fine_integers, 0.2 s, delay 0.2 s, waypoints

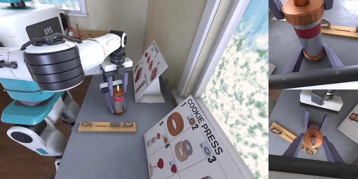R 420 -16 952, 0 0 -100, 85 53 0, 61. L 421 -17 820, 38 -72 -58, -89 -46 -1, 61. Base. Camera 499 -526 1368, 1 79 -61, 100 4 6
42044,-1647,95187,-15257,-27426,-10,6124,42128,-1732,82026,20828,-12632,10827,6096,0,0,0

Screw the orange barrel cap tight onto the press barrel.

42118,-1599,95002,-20678,-23671,-92,5440,42149,-1757,81987,20802,-12590,10773,5099,37,-3,1
